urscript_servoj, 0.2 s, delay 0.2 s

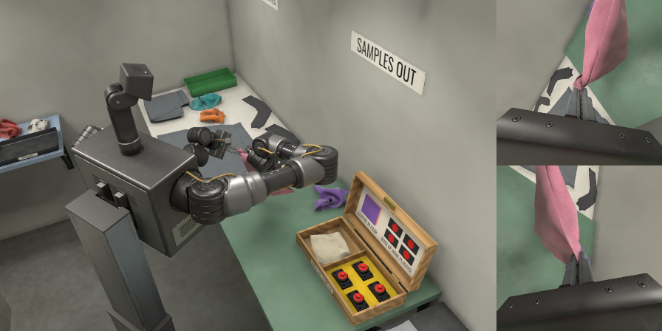R joints 82 27 -95 116 -63 -53 73, 582 -103 279, 69 20 -69, 71 -3 70, 3. L joints 24 3 -36 117 48 -91 -101, 582 103 278, 69 -21 -69, -71 -3 -70, 2. Torso joints 926. Base. Camera -523 -954 1376, 59 53 -61, 61 -79 -9
servoj([1.4296, 0.4729, -1.6633, 2.0190, -1.1036, -0.9300, 1.2752]) # right
rq_move(249) # right
servoj([0.4214, 0.0608, -0.6298, 2.0347, 0.8292, -1.5858, -1.7636]) # left
rq_move(251) # left
set_torso([0.926])
set_base([0.000, 0.000, 0.0000])

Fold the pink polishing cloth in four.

servoj([1.4296, 0.4729, -1.6634, 2.0192, -1.1033, -0.9303, 1.2738]) # right
rq_move(254) # right
servoj([0.4214, 0.0606, -0.6296, 2.0345, 0.8297, -1.5858, -1.7627]) # left
rq_move(255) # left
